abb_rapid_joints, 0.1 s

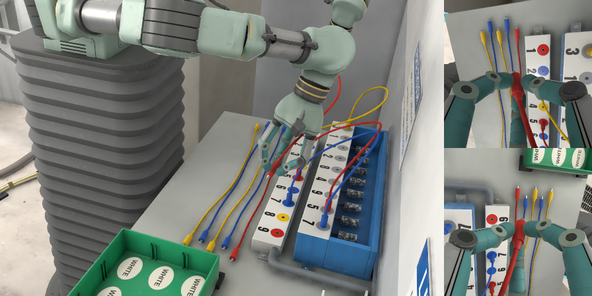R joints 101 27 -113 74 -113 116 28, 539 -242 236, -26 -20 -95, -89 42 15, 13, tips 0 -13 146, 13 8 146, -13 6 146. L joints 100 28 -110 75 -116 118 28, 538 242 236, -25 20 -95, 89 43 -14, 12, tips 0 13 146, 13 -7 147, -13 -6 146. Torso joints 465. Base. Camera 675 -996 730, -27 81 -52, 94 33 4
T_ROB_R: MoveAbsJ [101.0,27.1,-113.1,73.8,-112.6,116.1,28.0], vmax, fine, tool0;
T_ROB_R: g_MoveTo 12.7;
T_ROB_R: Set_thumb [0.0,-12.9,146.0];
T_ROB_R: Set_index [13.5,7.9,146.4];
T_ROB_R: Set_middle [-13.2,6.1,145.6];
T_ROB_L: MoveAbsJ [99.6,27.9,-109.8,74.6,-116.0,118.4,28.3], vmax, fine, tool0;
T_ROB_L: g_MoveTo 12.0;
T_ROB_L: Set_thumb [0.0,12.8,145.8];
T_ROB_L: Set_index [13.2,-7.2,147.0];
T_ROB_L: Set_middle [-12.6,-6.4,146.3];
Set_torso [464.7];
Set_base [0.0,0.0,0.0];

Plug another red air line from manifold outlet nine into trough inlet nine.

T_ROB_R: MoveAbsJ [101.5,30.8,-107.1,74.1,-111.9,112.6,37.8], vmax, fine, tool0;
T_ROB_R: g_MoveTo 9.6;
T_ROB_R: Set_thumb [0.0,-12.6,145.1];
T_ROB_R: Set_index [11.3,7.0,145.5];
T_ROB_R: Set_middle [-11.7,5.7,145.1];
T_ROB_L: MoveAbsJ [98.5,24.8,-101.8,69.8,-115.9,116.3,42.0], vmax, fine, tool0;
T_ROB_L: g_MoveTo 0.0;
T_ROB_L: Set_thumb [0.0,11.9,145.4];
T_ROB_L: Set_index [9.3,-5.2,145.3];
T_ROB_L: Set_middle [-10.2,-6.0,145.3];
Set_torso [463.7];
Set_base [0.3,0.0,0.0];
